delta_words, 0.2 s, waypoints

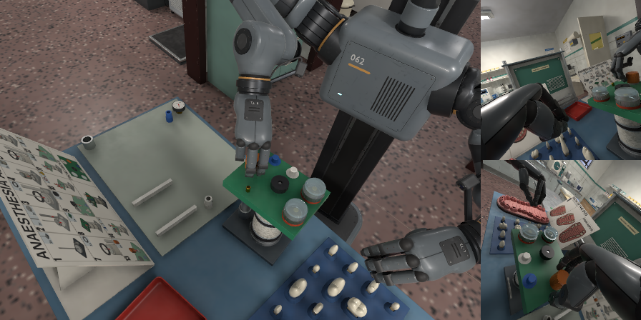R 65 483 401, -1 100 1, -2 1 -100, 44, tips 17 17 124, 26 77 125, 6 77 124, -13 40 67. L 260 487 202, -55 82 15, 77 44 46, 0, tips 15 -38 123, 24 -49 124, 6 -50 124, -13 -51 121. Base. Camera 723, 6 77 63, 100 -7 0

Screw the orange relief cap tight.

R left 1 up 1 near 1 ccw 22 tipright 1 close 1t500500500i500500500m500500500r500500499 L near 1t500497500i500497500m500500499r499499500 B500500500
